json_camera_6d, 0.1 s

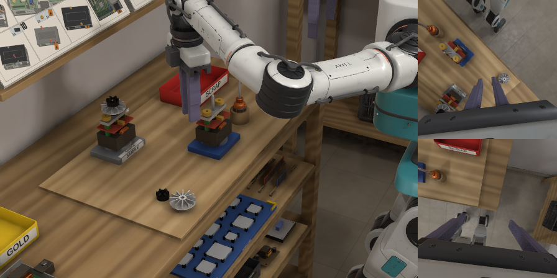R 302 -308 1863, 3 84 54, 46 -49 74, 128. L -39 -59 1507, 3 84 54, 39 48 -78, 26. Base. Camera 955, -3 -84 -54
{"right": {"position": [0.302, -0.308, 1.863], "rotation": [-0.885, -0.230, 0.404, 0.464, -0.488, 0.740], "gripper": 0.128}, "left": {"position": [-0.039, -0.059, 1.507], "rotation": [0.919, -0.230, 0.319, 0.393, 0.484, -0.782], "gripper": 0.026}, "base": [0.000, 0.000, 0.000]}

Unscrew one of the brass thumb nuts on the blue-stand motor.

{"right": {"position": [0.302, -0.309, 1.863], "rotation": [-0.885, -0.230, 0.404, 0.464, -0.487, 0.740], "gripper": 0.128}, "left": {"position": [-0.029, -0.081, 1.540], "rotation": [0.999, -0.036, 0.011, 0.028, 0.535, -0.844], "gripper": 0.026}, "base": [0.000, 0.000, 0.000]}
